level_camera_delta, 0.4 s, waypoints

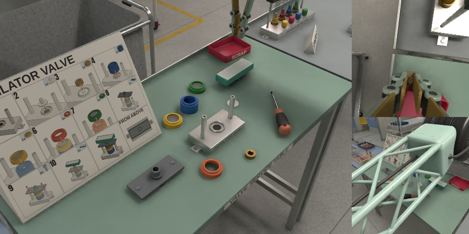R 238 698 1294, 0 100 0, 70 0 -71, 15. Camera 736, 0 66 75, 100 0 0

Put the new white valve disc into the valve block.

R500496501500500500519
